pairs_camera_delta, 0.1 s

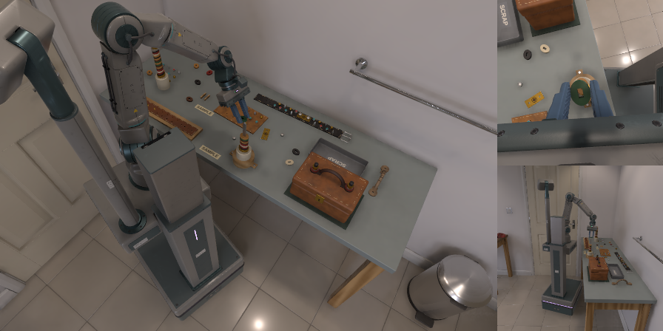R -21 -175 1170, 33 78 52, -69 58 -43, 27. Base. Camera 1118, 3 -57 -82

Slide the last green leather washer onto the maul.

position x=+4 y=+0 z=-6 rotation rx=+0.1 ry=+0.0 rz=+0.1 grip=-10 | base forward=+0 left=+0 turn_left=+0.0
